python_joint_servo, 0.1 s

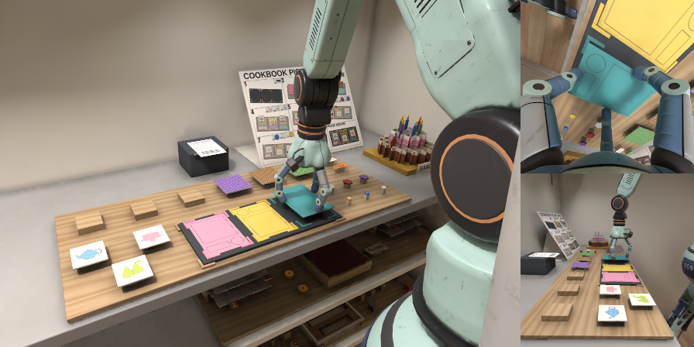R joints 27 30 118 8 25 -19, 361 -199 54, 0 0 -100, 97 -26 0, 84, tips 0 -48 146, 44 23 147, -46 24 146. Torso joints 280. Base. Camera -57 387 460, 62 -65 -44, -71 -70 2
arm.servo_j([0.476, 0.523, 2.067, 0.140, 0.439, -0.339])
arm.gripper.move(0.084)
arm.move_thumb(0.000, -0.048, 0.146)
arm.move_index(0.044, 0.023, 0.147)
arm.move_middle(-0.046, 0.024, 0.146)
torso.move(0.280)
base.move(0.000, 0.000, 0.000)

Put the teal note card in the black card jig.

arm.servo_j([0.475, 0.536, 2.065, 0.143, 0.429, -0.341])
arm.gripper.move(0.069)
arm.move_thumb(0.000, -0.041, 0.146)
arm.move_index(0.029, 0.017, 0.145)
arm.move_middle(-0.032, 0.019, 0.145)
